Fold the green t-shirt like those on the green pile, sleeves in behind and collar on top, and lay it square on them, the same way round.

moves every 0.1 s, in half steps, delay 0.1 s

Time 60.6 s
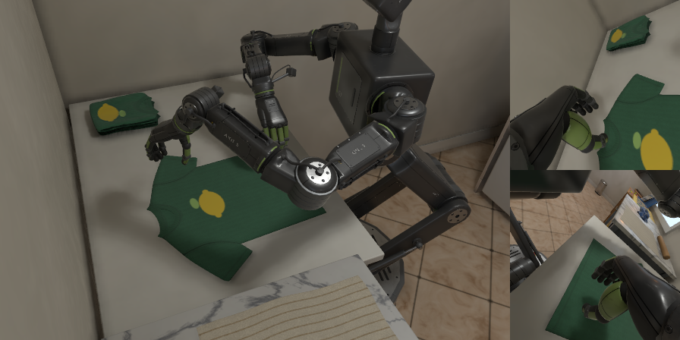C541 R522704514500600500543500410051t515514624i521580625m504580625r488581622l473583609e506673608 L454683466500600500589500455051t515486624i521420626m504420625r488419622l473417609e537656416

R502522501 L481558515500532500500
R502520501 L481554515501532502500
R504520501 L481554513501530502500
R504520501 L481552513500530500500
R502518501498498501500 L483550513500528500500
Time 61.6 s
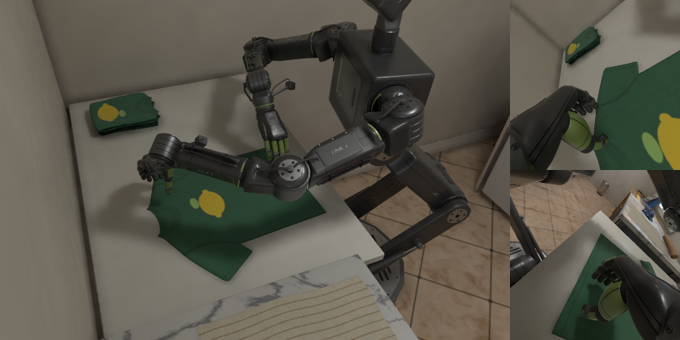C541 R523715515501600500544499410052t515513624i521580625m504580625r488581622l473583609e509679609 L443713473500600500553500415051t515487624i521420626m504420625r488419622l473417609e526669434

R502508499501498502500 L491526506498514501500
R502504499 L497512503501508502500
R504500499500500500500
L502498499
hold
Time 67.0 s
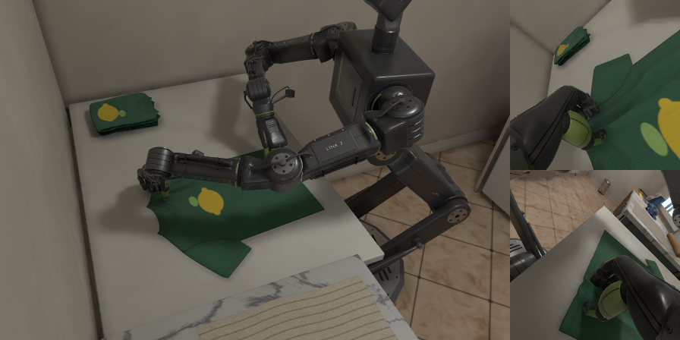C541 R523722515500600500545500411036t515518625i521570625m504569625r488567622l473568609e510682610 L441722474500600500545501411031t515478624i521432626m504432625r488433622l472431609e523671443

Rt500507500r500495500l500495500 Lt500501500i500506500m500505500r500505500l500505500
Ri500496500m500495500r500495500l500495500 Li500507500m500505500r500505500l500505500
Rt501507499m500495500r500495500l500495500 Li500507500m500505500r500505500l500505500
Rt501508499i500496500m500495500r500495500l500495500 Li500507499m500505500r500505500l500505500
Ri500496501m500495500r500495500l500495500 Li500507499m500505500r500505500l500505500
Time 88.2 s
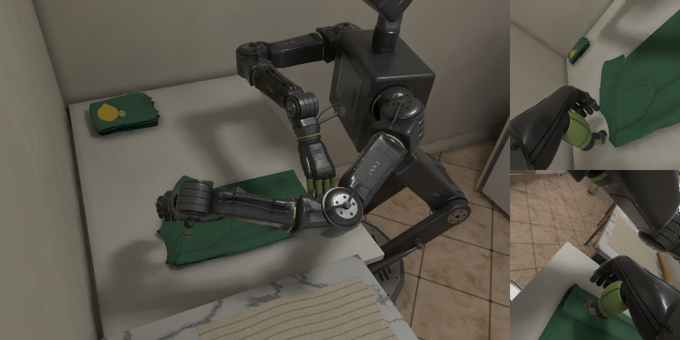C541 R548698456500600500539500408033t515523624i521570626m504571625r487572622l473575609e503653546 L465698423487599500539505408038t515480624i521426626m504425625r487425622l472422609e549667407

R482502556t500498501i500501501 L493500576496500493500
R480502559i500503501 L494500580498500494500
R480502559 L492498583500500494500
R480504559e490496556 L492502583
R482508558e492500558 L494506582501500496500e477502524
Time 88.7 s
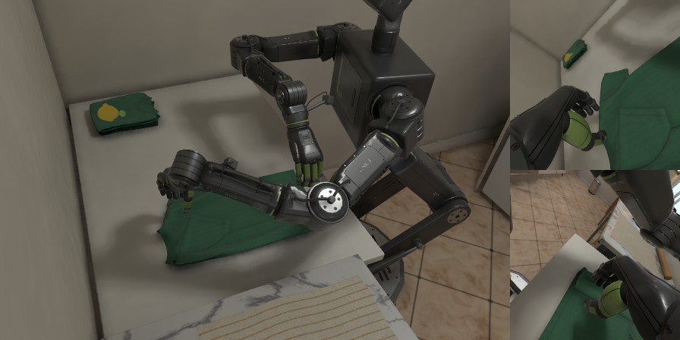C541 R542699471500600500539500408032t515524625i521570626m504571625r487571622l473573609e498655561 L462698444494600498539501408039t515480624i521425626m504426625r487425622l472423609e542668413

R483510556 L498510579501500496500
R483516554 L497514577501502498500
R483526554 L497526575501500498500
R484528550 L498528571501500498500
R487530545 L499530566501500498500
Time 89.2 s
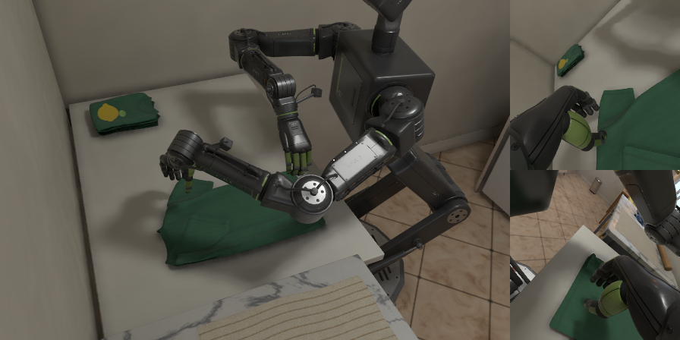C541 R537703486500600500539500408032t515523625i521570626m504571625r487571622l473573609e497658578 L460703466498600499539500408039t515480624i521425626m504426625r487425622l472423609e536671420

R488532540 L501528560
R489530538 L501528553
R492528533 L500528548501500498500
R493524529 L500524541
R496514517 L502514524
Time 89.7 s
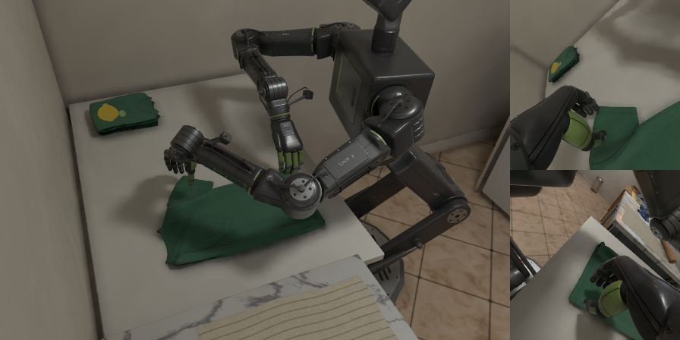C541 R533712497500600500539500408032t515523625i521570626m504571625r487571622l473573609e499663591 L459712482500600500539500408039t515480624i521425626m504426625r487425622l472423609e532676428

hold
hold
L502496499
hold
hold
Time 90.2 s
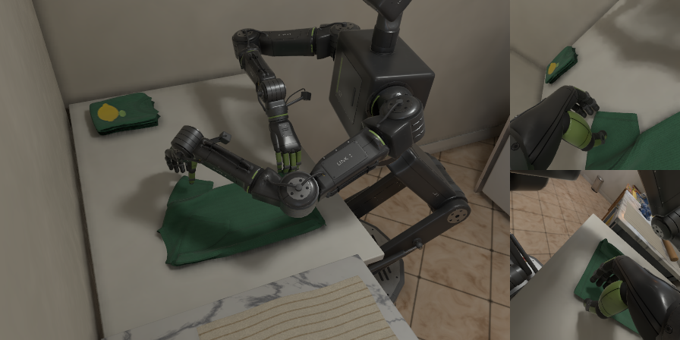C541 R532714499500600500539500408032t515523625i521570626m504571625r487571622l473573609e499664593 L459714485500600500539500408039t515480624i521425626m504426625r487425622l472423609e532677429

R500498500
R499498498
hold
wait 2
R502504499 L501502502
R504508499 L501508502
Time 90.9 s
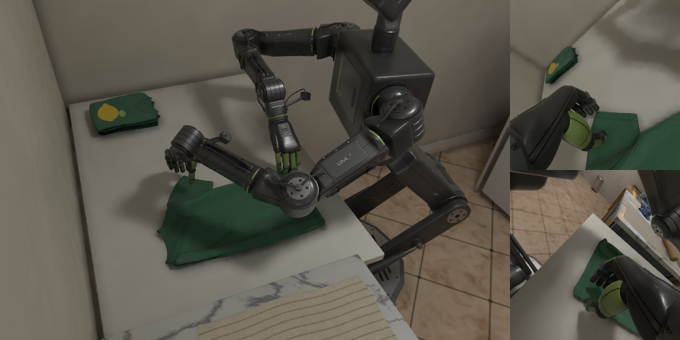C541 R532714499500600500539500408032t515523625i521570626m504571625r487571622l473573609e499664593 L459714485500600500539500408039t515480624i521425626m504426625r487425622l472423609e532677429

R504512499 L501514502
R503516497 L501516502
R503518497 L501516502
R503518497 L500516500e500502500
R503516497e499504496 L501516502
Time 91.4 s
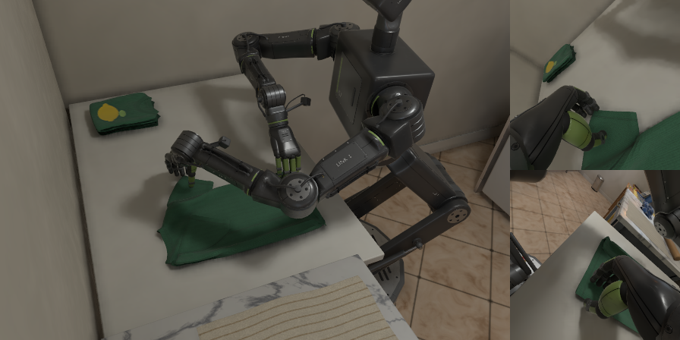C541 R532719498500600500539500408032t515523625i521570626m504571625r487571622l473573609e500667592 L459718485500600500539500408039t515480624i521425626m504426625r487425622l472423609e532679430

R504514499 L501514502
R502512499 L502512501
R502510499 L502510501
R502506499 L501506502
hold
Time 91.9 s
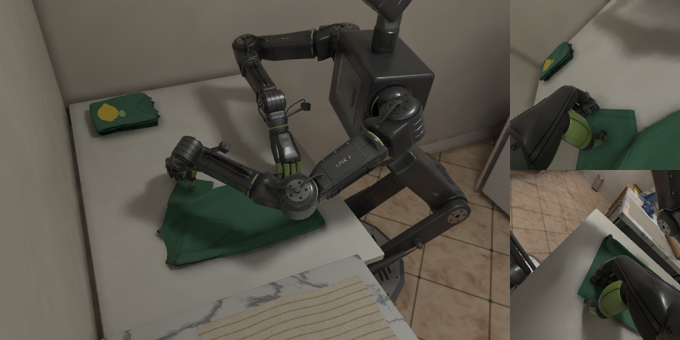C541 R532722497500600500539500408031t515523625i521570626m504570625r487571622l473573609e500668591 L459722485500600500539500408039t515480624i521425626m504427625r487425622l472423609e532680430

Ri500501500 Lm500499501
Lm500498501
hold
Rt500506500i500495500m500496501r500495500l500496500 Lt500496501i500506500m500504501r500505500l500506500
Lt500496500m500504500
Rt500506500m500495500r500495500l500496500 Lt500495500i500506500m500505500r500505500
Rt500505500i500495500m500495500r500495500l500495500 Lt500494500i500506500m500505500r500505500l500505500
Rt500505500i500495500m500495500r500495500l500495500 Li500506500m500505500r500505500l500505500
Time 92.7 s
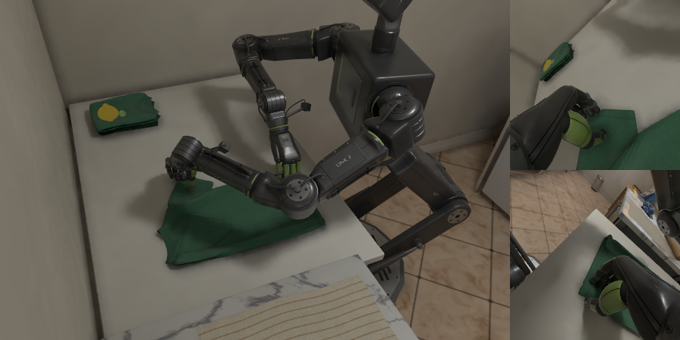C541 R532722497500600499539499408022t515529625i521565625m504566625r487566622l472570609e500669591 L459722485500600500539500408032t515478624i521431626m504431625r487430622l472428609e532680431

Rt500505500i500495500m500495500r500495500l500495500 Lt500495500i500506500m500505500r500505500l501505500
Rt500505500i500494500m500495500r500495500l500494500 Lt500494500i500506500m500505500r500505500l501505500
Rt500505500i500494500m500495500r500495500l500494500 Lt500494500i500506500m500504501r500505500l500505500
Rt499506500i500494500m500495500r500495500l500494500 Lt500494500i500506500m500504501r500505500l500505500
Rt499506500i500494500m500495500r500495500l500494500 L502502499t500493499i500507499m500505500r500505500l500505500
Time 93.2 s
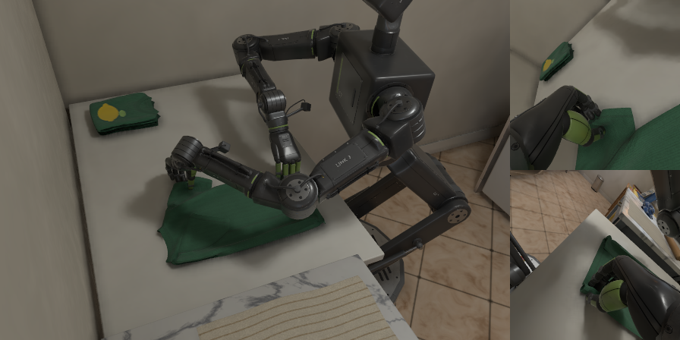C541 R532722497500600499539499408008t516535625i521559626m504559625r487559622l472561610e500669591 L459722485500600500539500408017t515472625i521440626m504438625r487437622l473436609e532680431

Rt500506499i500493499m500495500r500495500l500494500 Lt500493500i500507500m500506500r500505500l500505500
Rt500508499i500493499m500495500r500495500l500494500 Lt500494500i500506500m500505500r500505500l500505500
Rm500494500r500495500l501494500 Lt500494500i500506500m500505500r500505500l500505500
Rt500503499i500498499m500494499r500494500l501495500 Lt500493499i500507498m500505500r500505500l500505500
Rt501508497i499494498m500497498 Lt500492499m500505500r500505500l500505500
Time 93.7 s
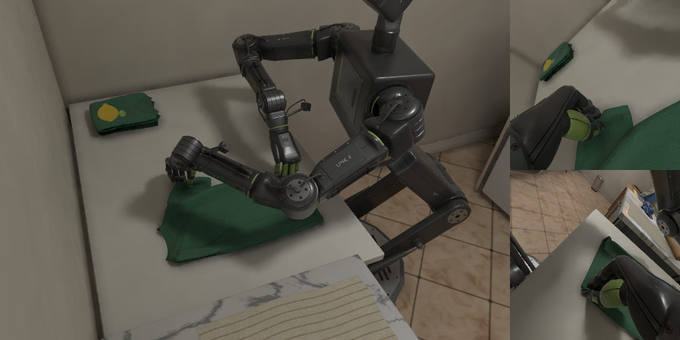C541 R532722497500600499539499408000t514539626i522554626m504553626r487551622l472552610e500669591 L459722485500600500539500408003t515465625i522448626m504446625r487445622l472443609e532680431

Rt503523491i498487495m501494497 Lt500496499m500505500r500505500l500505500
Rt505536483i498480492m501491495 Lt500494499m500501500r500506500l500505500
Rt506541478i498477489m501489494 Lt502481494i498509497m500504498
Rt506540479 Lt504468487i497516493m500507496
R501504502 Lt505458478i496522489m501510494
